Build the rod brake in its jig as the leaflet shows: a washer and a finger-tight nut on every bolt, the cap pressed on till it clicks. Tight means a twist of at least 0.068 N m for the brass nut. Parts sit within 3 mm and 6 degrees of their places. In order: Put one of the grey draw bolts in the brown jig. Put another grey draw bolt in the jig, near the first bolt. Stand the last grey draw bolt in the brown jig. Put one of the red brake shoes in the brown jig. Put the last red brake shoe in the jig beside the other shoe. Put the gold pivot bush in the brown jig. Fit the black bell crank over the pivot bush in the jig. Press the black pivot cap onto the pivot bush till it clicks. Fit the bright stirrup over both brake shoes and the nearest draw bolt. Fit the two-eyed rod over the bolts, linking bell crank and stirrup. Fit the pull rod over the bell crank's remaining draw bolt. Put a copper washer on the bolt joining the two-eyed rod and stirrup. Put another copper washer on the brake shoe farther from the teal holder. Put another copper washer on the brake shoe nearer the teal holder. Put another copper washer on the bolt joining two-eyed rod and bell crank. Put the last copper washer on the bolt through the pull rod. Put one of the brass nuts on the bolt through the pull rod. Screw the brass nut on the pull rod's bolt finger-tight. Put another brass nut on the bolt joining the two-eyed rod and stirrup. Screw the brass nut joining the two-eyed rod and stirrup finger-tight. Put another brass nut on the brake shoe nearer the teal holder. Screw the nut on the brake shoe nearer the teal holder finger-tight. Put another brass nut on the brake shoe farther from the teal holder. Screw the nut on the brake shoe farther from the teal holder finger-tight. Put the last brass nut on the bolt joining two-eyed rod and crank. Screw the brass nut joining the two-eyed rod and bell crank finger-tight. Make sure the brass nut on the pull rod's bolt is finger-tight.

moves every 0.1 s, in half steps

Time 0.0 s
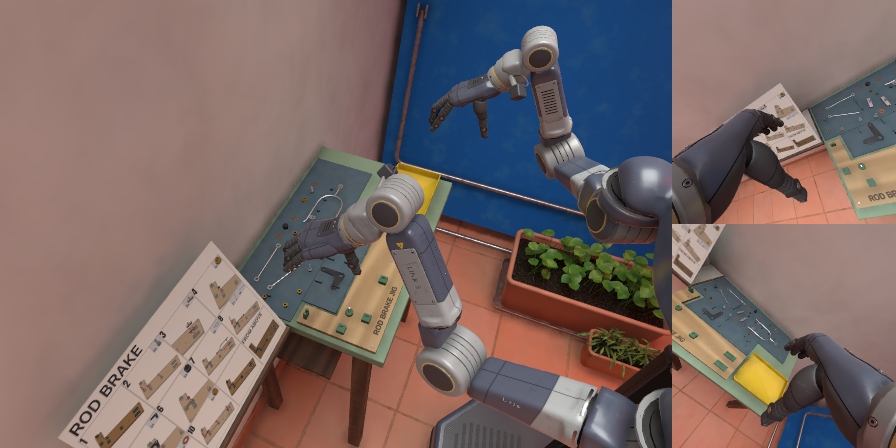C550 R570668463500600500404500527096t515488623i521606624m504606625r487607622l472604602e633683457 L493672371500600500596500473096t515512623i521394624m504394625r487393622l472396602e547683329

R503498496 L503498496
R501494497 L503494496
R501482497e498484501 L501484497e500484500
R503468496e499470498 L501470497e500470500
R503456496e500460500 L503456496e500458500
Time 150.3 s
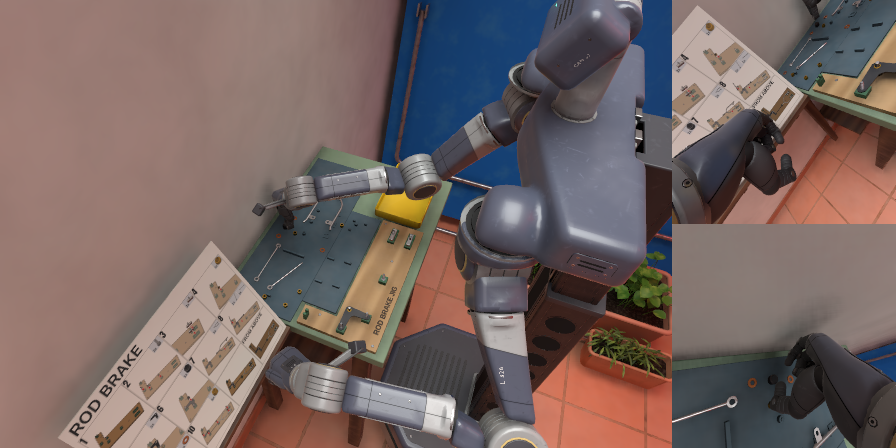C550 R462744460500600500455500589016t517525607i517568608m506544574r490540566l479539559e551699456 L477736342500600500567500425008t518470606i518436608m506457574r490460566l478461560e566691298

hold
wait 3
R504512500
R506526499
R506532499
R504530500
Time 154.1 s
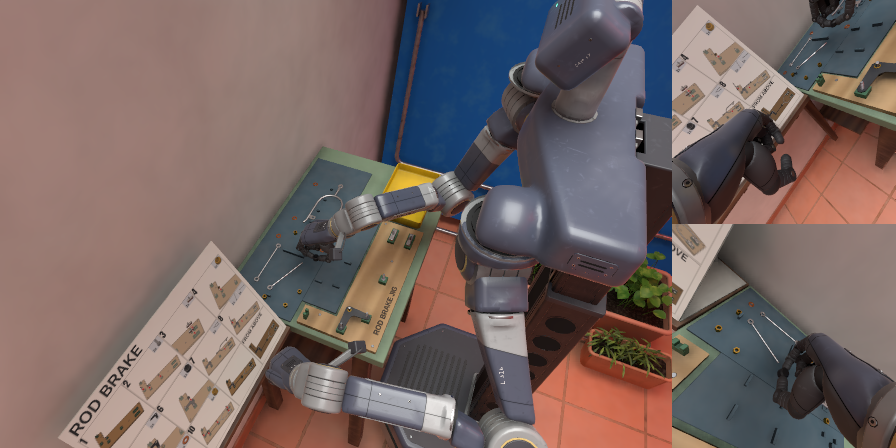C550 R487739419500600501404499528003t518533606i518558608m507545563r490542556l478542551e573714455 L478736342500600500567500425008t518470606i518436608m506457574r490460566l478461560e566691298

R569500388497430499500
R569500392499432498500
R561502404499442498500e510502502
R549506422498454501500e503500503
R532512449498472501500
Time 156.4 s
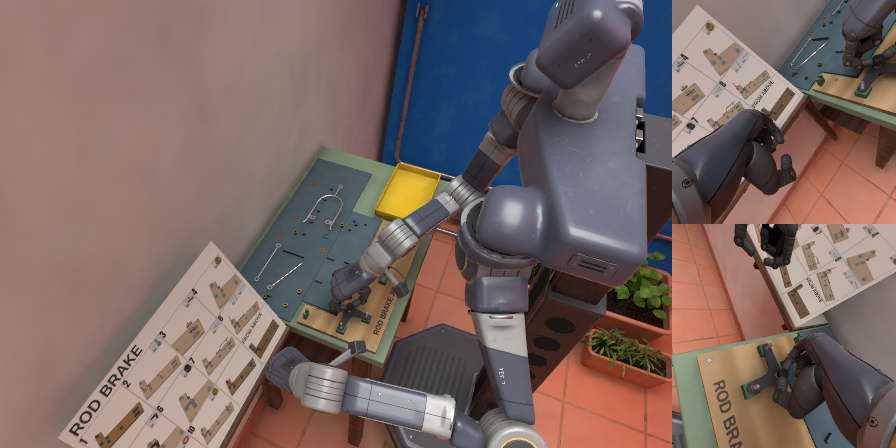C550 R505745390500600500404500472003t518533607i518558609m507545563r490543556l478542551e580716455 L477736342500600500567500425008t518470606i518436608m506457574r490460566l478461560e566691298

R503508501
R503508501
R503508501
R503508501
R503510501
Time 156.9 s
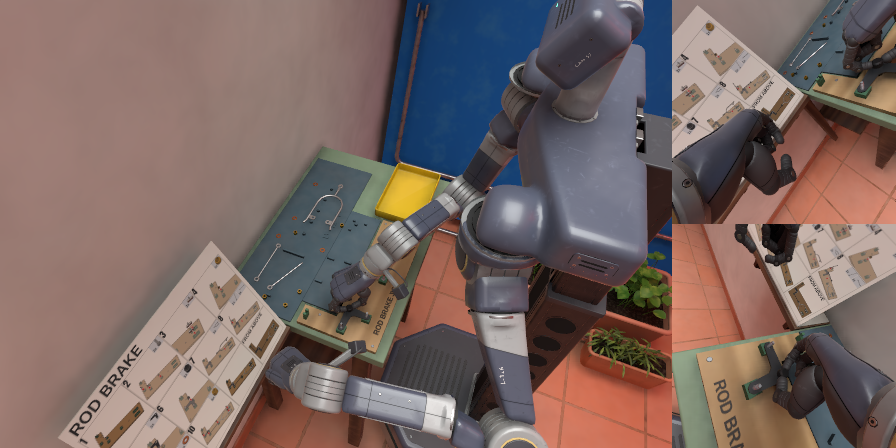C550 R505747390500600499404500472003t518533607i518558609m507545563r490543556l478542551e581716455 L478736342500600500567500425008t518470606i518436608m506457574r490460566l478461560e566691298

hold
hold
R503508501
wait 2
R503504501
R503500501t501512494i503487492
R503498501t500504498i501495498
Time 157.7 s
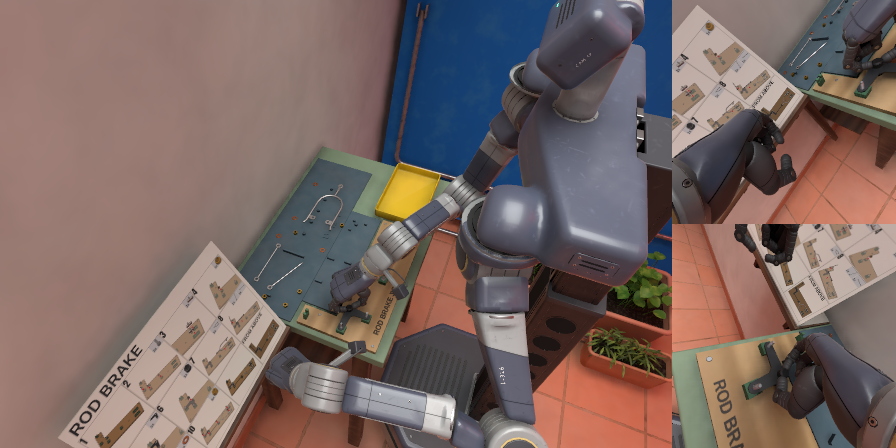C550 R505747390500600499404500472003t518533607i518558609m507545563r490543556l478542551e581717455 L477736342500600500567500425008t518470606i518436608m506457574r490460566l478461560e566691298

Rt500499500i500501500
Rt500497500i500502500
Rt500496500i500503500
Rt500495501i500504500
Rt499493499i499510499m500499505r500498503l501498502
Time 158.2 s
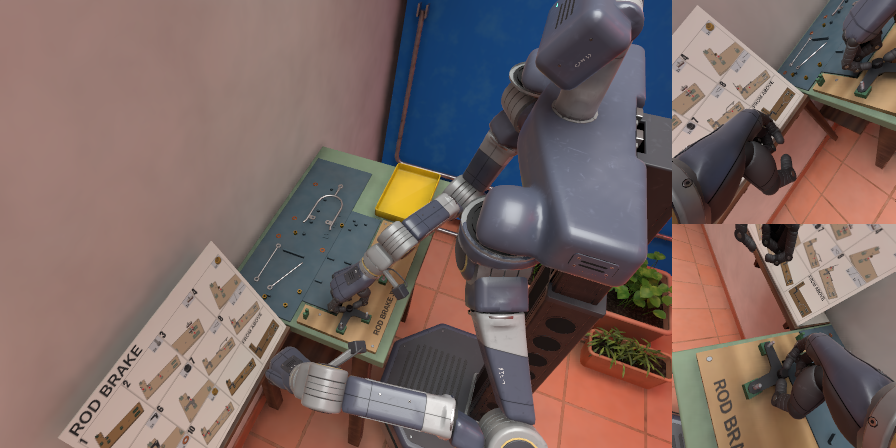C550 R505747390500600500404500472009t518529607i518561609m507545563r490543556l478542551e581717455 L477736342500600500567500425008t518470606i518436608m506457574r490460566l478461560e566691298

Rt499497499i499508499m500500506r500499503l500499503
Ri499505499m500500506r500498506l501498506
Rm500500506r500499503
Rm500499505r500500502l500500503
Rr500500502l500500502
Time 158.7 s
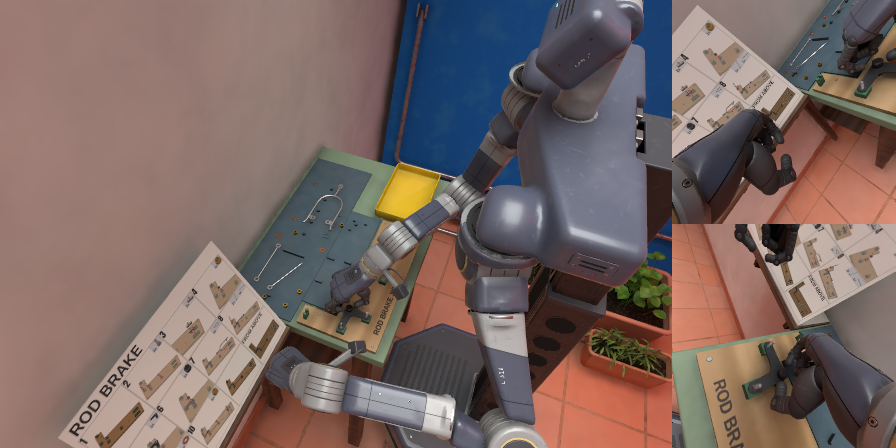C550 R505747390500600500404500472016t517525606i517568608m507544571r490541562l479539557e581716455 L478736342500600500567500425008t518470606i518436608m506457574r490460566l478461560e566691298

Rl500500502
R503498501m500500501
R503496501r500500502
R503486501
R503478501
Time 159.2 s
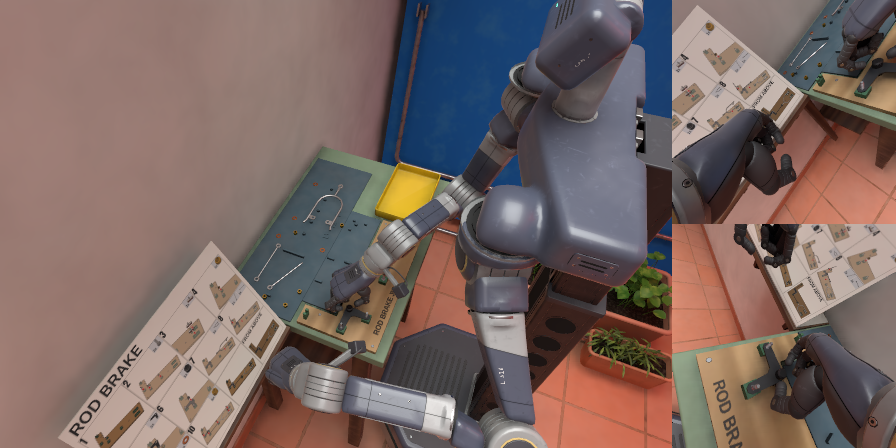C550 R505745390500600500404500472016t517526606i517568608m506544574r490541565l479540559e580716455 L477736342500600500567500425008t518470606i518436608m506457574r490460566l478461560e566691298

R503472501r500499501
R503472501
R503482501
R503492501
R503498501
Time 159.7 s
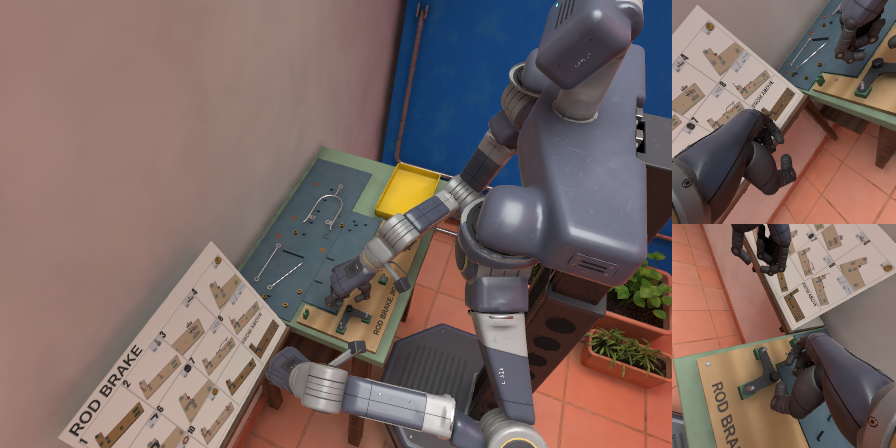C550 R505740390500600500404500472016t517526606i517569608m506544574r490540566l479540559e579716454 L477736342500600500567500425008t518470606i518436608m506457574r490460566l478461560e566691298

hold
R502500504t501504500i501496500
R501498522500504500500t501505500i501495500
R499498548500510500500
R496500582500516500500t499500500i499500500
R493500610502520499500t500502499i500497499m500500499r500500499
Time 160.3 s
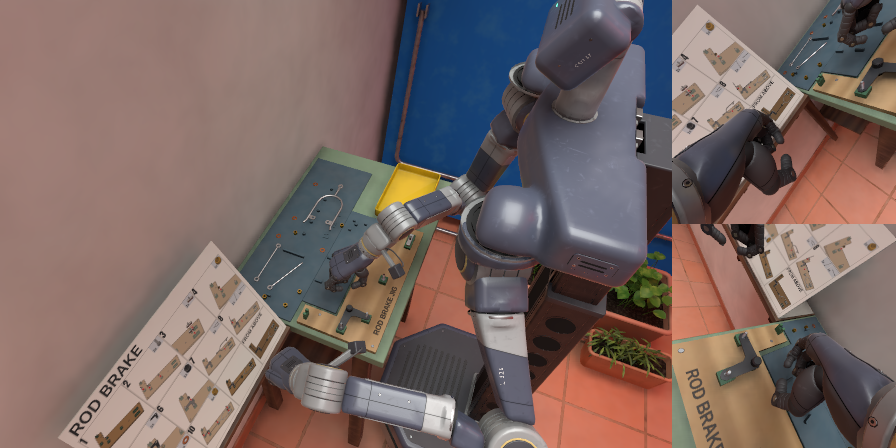C550 R504740403500600500402500481009t517530606i518564608m507544574r490540566l479540559e584717456 L477736342500600500567500425008t518470606i518436608m506457574r490460566l478461560e566691298

R491498626502524499500t500499500i500499500m499500500r500500501
R491500630499526498500t501502499i501496499r499500500
R491500630499526498500t501507498i502492497m500500497r500501498l500500498
R491498630502526499500t500501501i500500501m500500501r499500500l500499501
R492498632502526499500i499503501r500500501
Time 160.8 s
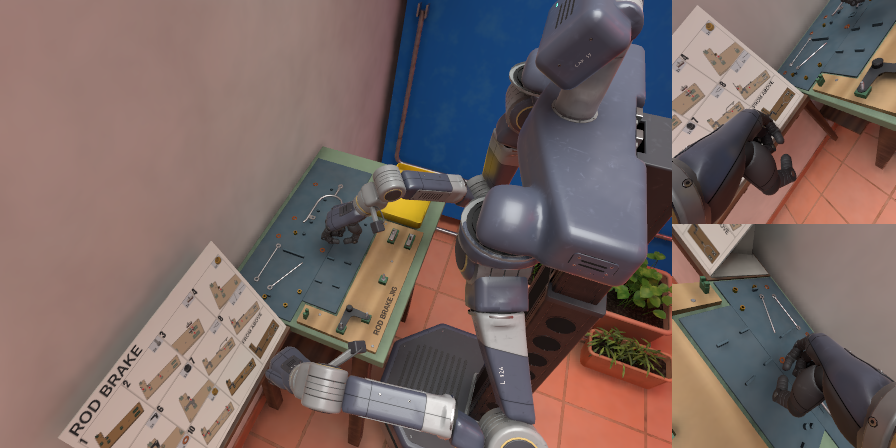C550 R501740439502600499400502505003t518534606i519559607m506543573r490540565l478539559e595719458 L477736342500600500567500425008t518470606i518436608m506457574r490460566l478461560e566691298

R492500632502526499500m500500502
R492500632502526499500
R491498630502526499500
R493498629499526498500
R491500626499526498500
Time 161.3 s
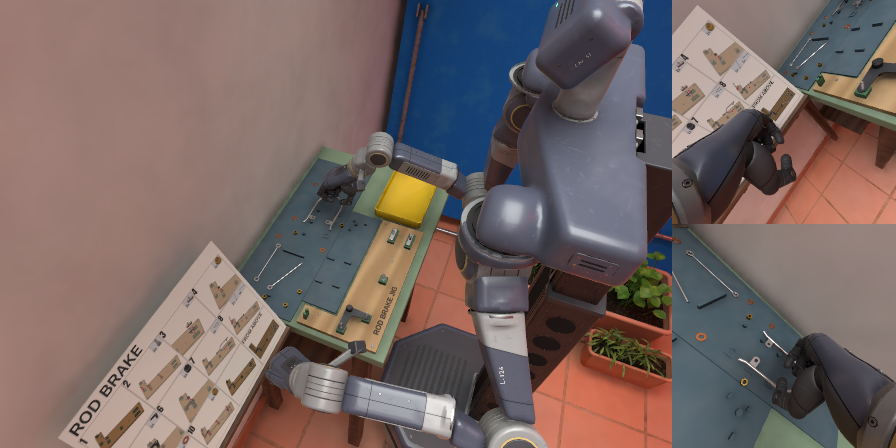C550 R498740475503600498405503530007t518531607i518563608m506543574r490540566l478539560e594719460 L477736342500600500567500425008t518470606i518436608m506457574r490460566l478461560e566691298

R493504610502522499500
R496508587502516499500
R500514555500510500500
R499518529
R501512513
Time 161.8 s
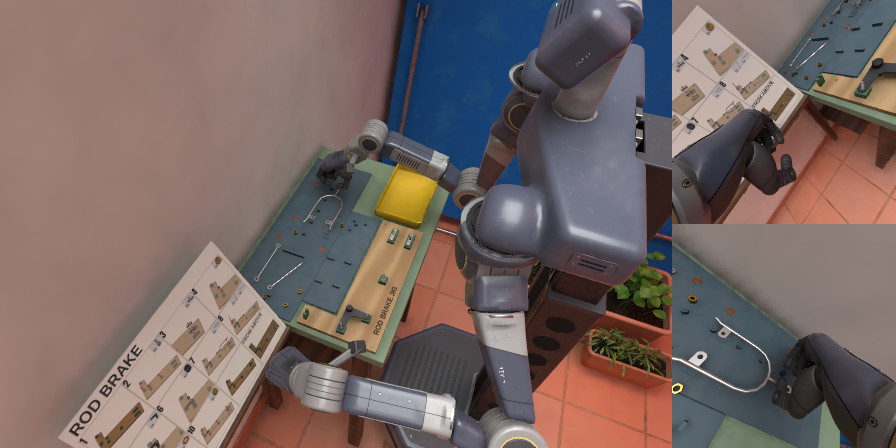C550 R497744492504600498408504540007t518531607i518563608m506543574r490540566l478539560e589718463 L478736342500600500567500425008t518470606i518436608m506457574r490460566l478461560e566691298

hold
hold
R502500499
hold
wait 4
R504512500501500502500
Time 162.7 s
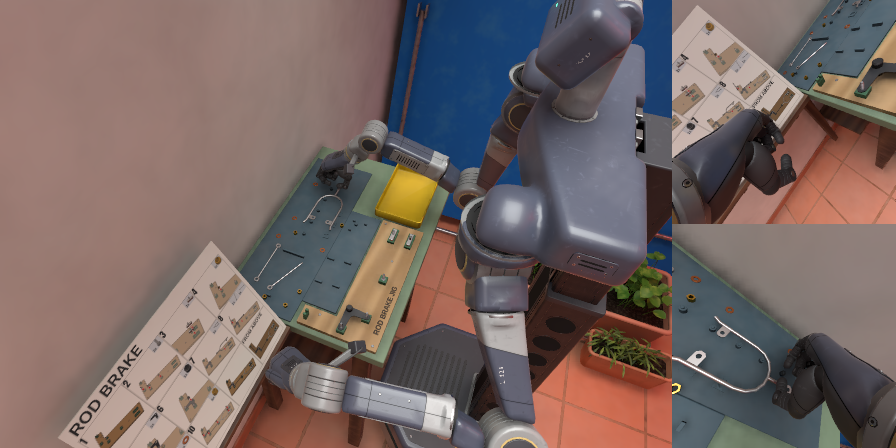C550 R497744492503600499408503540007t518531607i518563608m506543574r490540566l478539560e590718463 L477736342500600500567500425008t518470606i518436608m506457574r490460566l478461560e566691298

R506526499503500503500
R506534499503502503500
R506534498
R504526498501500502500
R503516501
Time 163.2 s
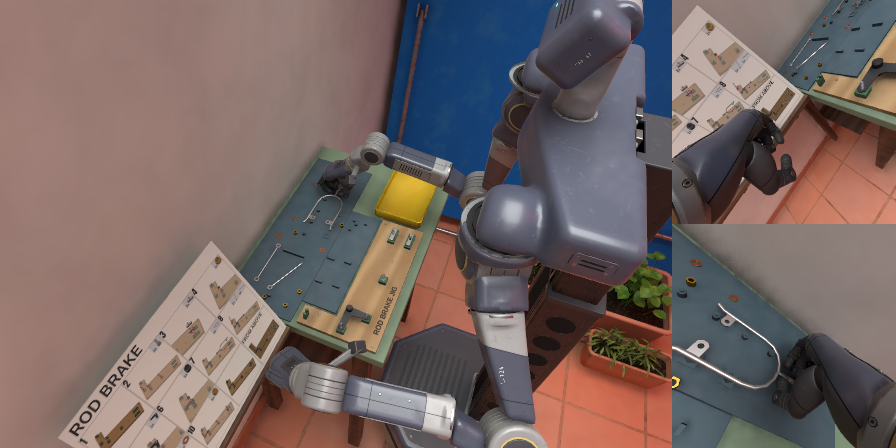C550 R497753492501600501408501540007t518531607i518563608m506543574r490540566l478539560e593719460 L478736342500600500567500425008t518470606i518436608m506457574r490460566l478461560e566691298

R503508501
R503502501
hold
Rt500504500i500496501
Rt500505500
Ri501495501
